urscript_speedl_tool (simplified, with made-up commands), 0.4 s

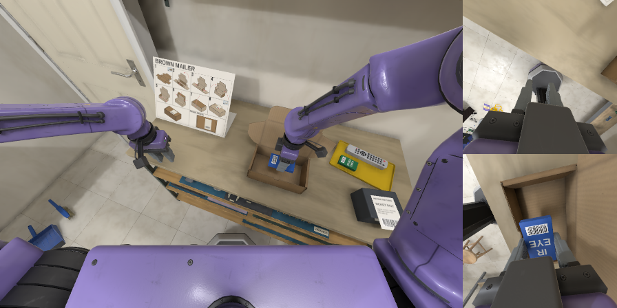R 196 523 299, 1 100 -1, 34 0 94, 54. L -227 465 283, 9 99 5, 100 -9 -1, 30. Base. Head 0 57. Camera 1496, 0 84 54, 100 0 0

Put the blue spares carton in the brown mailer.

right: speedl(in_tool([0.069, 0.040, 0.145, 0.00, 0.00, 0.00]), a=5)
right: rq_move(115)
left: speedl(in_tool([0.000, -0.001, 0.000, 0.00, 0.00, 0.00]), a=5)
left: rq_move(172)
set_base([0.000, 0.000, 0.000])
set_head([0.00, 0.00])
